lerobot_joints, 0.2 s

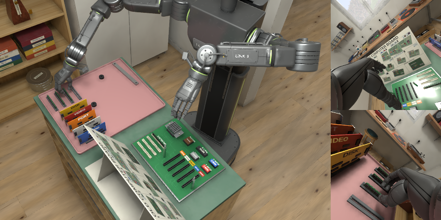R joints 94 67 -121 78 70 -33 44, 579 -482 51, 0 0 -100, 97 -26 0, 18, tips 12 24 104, 20 55 105, 5 54 105, -8 34 55, -18 32 50. L joints 136 37 -118 111 89 -67 73, 515 111 330, 0 0 -100, -100 0 0, 81, tips 13 10 103, 18 -89 104, 3 -90 105, -11 -90 102, -24 -88 86. Torso joints 759. Base. Camera 1150 473 1202, -52 -35 -78, -61 79 4
{"right_j1.pos": 94.3, "right_j2.pos": 66.5, "right_j3.pos": -121.2, "right_j4.pos": 78.3, "right_j5.pos": 69.8, "right_j6.pos": -32.5, "right_j7.pos": 44.1, "right_grip.pos": 22, "right_thumb_x.pos": 12.3, "right_thumb_y.pos": 24.0, "right_thumb_z.pos": 104.0, "right_index_x.pos": 20.4, "right_index_y.pos": 55.0, "right_index_z.pos": 105.0, "right_middle_x.pos": 5.2, "right_middle_y.pos": 54.3, "right_middle_z.pos": 104.9, "right_ring_x.pos": -8.4, "right_ring_y.pos": 33.9, "right_ring_z.pos": 55.2, "right_little_x.pos": -17.6, "right_little_y.pos": 32.5, "right_little_z.pos": 49.8, "left_j1.pos": 136.1, "left_j2.pos": 36.6, "left_j3.pos": -117.7, "left_j4.pos": 111.4, "left_j5.pos": 88.8, "left_j6.pos": -66.6, "left_j7.pos": 73.3, "left_grip.pos": 100, "left_thumb_x.pos": 12.6, "left_thumb_y.pos": 10.3, "left_thumb_z.pos": 103.3, "left_index_x.pos": 17.7, "left_index_y.pos": -89.0, "left_index_z.pos": 104.3, "left_middle_x.pos": 3.4, "left_middle_y.pos": -89.5, "left_middle_z.pos": 105.2, "left_ring_x.pos": -10.5, "left_ring_y.pos": -90.1, "left_ring_z.pos": 102.1, "left_little_x.pos": -23.7, "left_little_y.pos": -87.9, "left_little_z.pos": 85.7, "t1.pos": 758.6, "forward.pos": 0.0, "left.pos": 0.0, "turn_left.pos": 0.0}

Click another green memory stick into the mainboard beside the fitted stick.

{"right_j1.pos": 94.3, "right_j2.pos": 66.6, "right_j3.pos": -121.2, "right_j4.pos": 78.7, "right_j5.pos": 69.1, "right_j6.pos": -32.7, "right_j7.pos": 44.8, "right_grip.pos": 22, "right_thumb_x.pos": 12.4, "right_thumb_y.pos": 23.8, "right_thumb_z.pos": 104.0, "right_index_x.pos": 20.4, "right_index_y.pos": 55.0, "right_index_z.pos": 105.0, "right_middle_x.pos": 5.2, "right_middle_y.pos": 54.3, "right_middle_z.pos": 104.9, "right_ring_x.pos": -8.4, "right_ring_y.pos": 34.0, "right_ring_z.pos": 55.2, "right_little_x.pos": -17.3, "right_little_y.pos": 32.4, "right_little_z.pos": 49.7, "left_j1.pos": 136.1, "left_j2.pos": 36.6, "left_j3.pos": -117.7, "left_j4.pos": 111.4, "left_j5.pos": 88.8, "left_j6.pos": -66.6, "left_j7.pos": 73.3, "left_grip.pos": 100, "left_thumb_x.pos": 12.6, "left_thumb_y.pos": 10.3, "left_thumb_z.pos": 103.3, "left_index_x.pos": 17.7, "left_index_y.pos": -89.0, "left_index_z.pos": 104.3, "left_middle_x.pos": 3.4, "left_middle_y.pos": -89.5, "left_middle_z.pos": 105.2, "left_ring_x.pos": -10.5, "left_ring_y.pos": -90.1, "left_ring_z.pos": 102.1, "left_little_x.pos": -23.7, "left_little_y.pos": -87.9, "left_little_z.pos": 85.7, "t1.pos": 758.6, "forward.pos": 0.0, "left.pos": 0.0, "turn_left.pos": 0.0}
